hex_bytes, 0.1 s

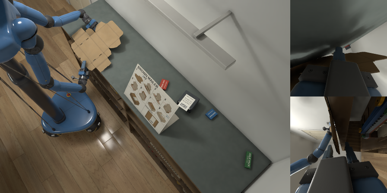R -528 1581 1110, 7 -14 99, 19 97 12, 42. L -428 1543 1401, 67 50 -55, 73 -58 36, 0. Base. Camera 1574, -2 89 45, 100 2 0

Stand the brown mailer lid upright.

73E7F379A75E7F28298E1800800800800800800FF1800800800
